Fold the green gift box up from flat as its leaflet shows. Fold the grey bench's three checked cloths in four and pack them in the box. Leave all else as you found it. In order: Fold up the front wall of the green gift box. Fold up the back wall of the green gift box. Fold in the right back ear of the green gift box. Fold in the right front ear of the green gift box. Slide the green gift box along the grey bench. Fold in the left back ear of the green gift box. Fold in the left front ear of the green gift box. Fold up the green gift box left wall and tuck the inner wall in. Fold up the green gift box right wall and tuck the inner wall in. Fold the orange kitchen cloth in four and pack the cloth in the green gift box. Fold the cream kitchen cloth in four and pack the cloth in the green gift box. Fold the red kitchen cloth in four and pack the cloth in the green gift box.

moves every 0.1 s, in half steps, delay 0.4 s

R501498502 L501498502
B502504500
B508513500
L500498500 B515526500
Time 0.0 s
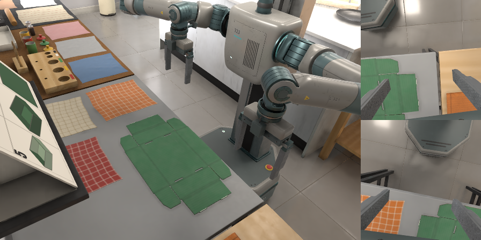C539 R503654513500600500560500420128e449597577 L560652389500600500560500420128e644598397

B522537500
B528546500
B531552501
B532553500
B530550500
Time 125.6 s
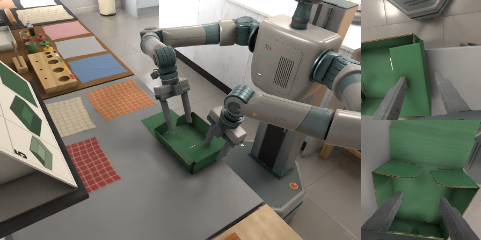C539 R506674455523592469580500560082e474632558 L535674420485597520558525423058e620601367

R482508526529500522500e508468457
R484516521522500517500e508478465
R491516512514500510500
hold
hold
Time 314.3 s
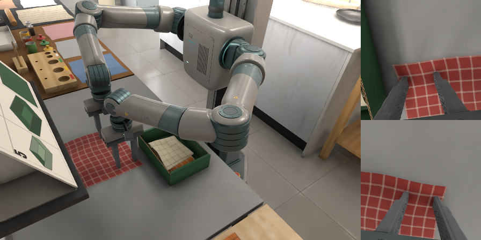C539 R435691457500600500584500554050e411600535 L459691419500600500416500446052e536614384

R424494459e512518470 L424494459
R428508462 L428508460
R441516467499500502500 L439516467
R462520479 L462520479
R482520491 L482518491
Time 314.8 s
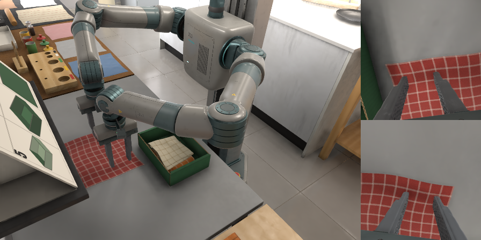C539 R429686453500600500585500553050e412599535 L452686415500600500415500447052e532612386

R494516498 L496516499
R499510502 L499510502
R501506502 L501506502
hold
hold
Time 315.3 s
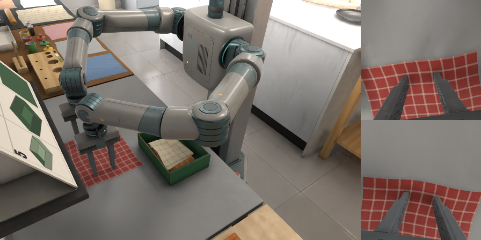C539 R417689446501600501585499553050e414604530 L441689409500600501415501447052e524615389

hold
hold
R501502502 L499500502
L499502502
hold
R501504502500500500490 L501504502500500500490
R499504502500500500490
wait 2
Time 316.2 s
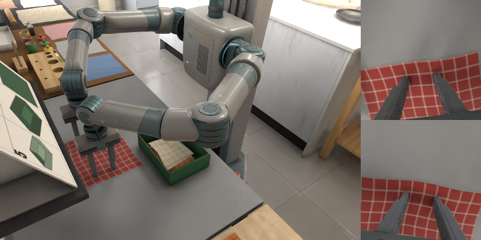C539 R417691446500600500585500553050e414605530 L441691408500600500415500447052e524616389

R499504502500500500494 L501502502501500498492
L501504502
hold
R501502502
R501502502500500500493 L501502502500500500493
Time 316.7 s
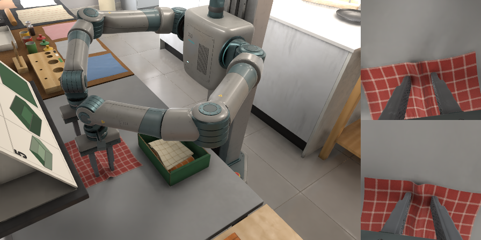C539 R417691446500600500585500553040e414605529 L441691408500600500415500447042e524616389

hold
L501504502
R501504504
R501504504500500500492 L501502502500500500492
hold
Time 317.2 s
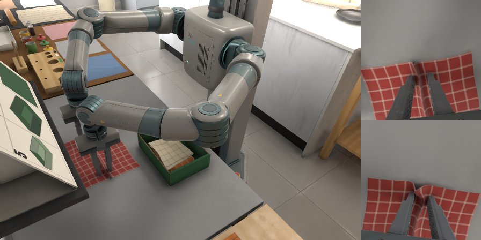C539 R417691446500600500585500553028e414605529 L441691408500600500415500447028e523616389

R499502502 L501504502
hold
R499504502500500500493 L501504502501500498493
hold
L501502502
L501502502500500500500
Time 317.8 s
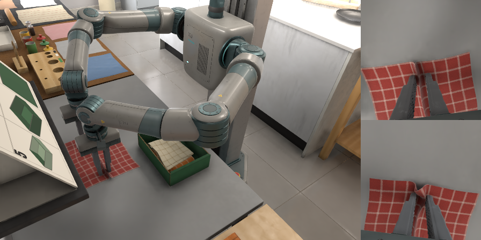C539 R417691446500600501585500553020e414605529 L441691409500600500415500447020e523616389

R499502502500500500493 L501504502500500500493
R499502502500500500493 L501504502500500500493
R499504504500500500495
hold
hold
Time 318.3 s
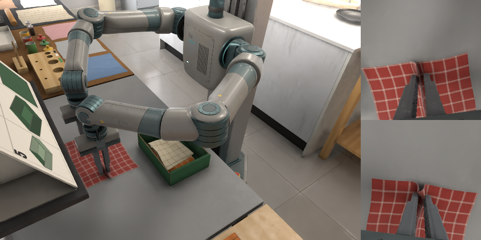C539 R417691446499600501585500553013e414605529 L441691409500600500415500447013e523616389

hold
R499502504
hold
R499504504 L501502502
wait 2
L500504500500500500495
R499502504
hold
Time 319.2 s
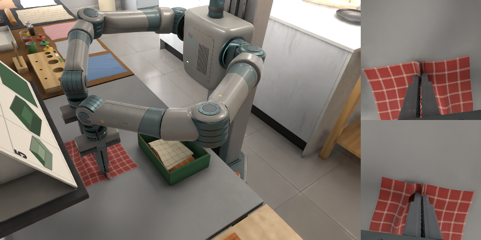C539 R417691446500600501585500553002e414605529 L441691409500600500415500447004e523616389

L501502502
hold
hold
R499504504500500500514
R499502504
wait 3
